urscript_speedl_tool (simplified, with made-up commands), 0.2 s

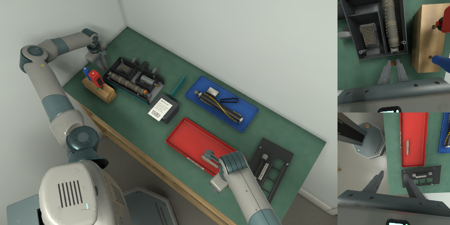R 138 1032 202, 0 100 0, 76 0 65, 72. L -470 1242 922, 0 100 -1, -54 -1 -84, 19. Base. Camera 1297, -6 89 44, 100 7 0

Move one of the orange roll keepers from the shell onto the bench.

right: speedl(in_tool([0.000, 0.000, 0.000, 0.00, 0.00, 0.00]), a=5)
right: rq_move(111)
left: speedl(in_tool([0.003, 0.000, 0.071, 0.00, 0.00, 0.00]), a=5)
left: rq_move(255)
set_base([0.000, 0.000, 0.00])
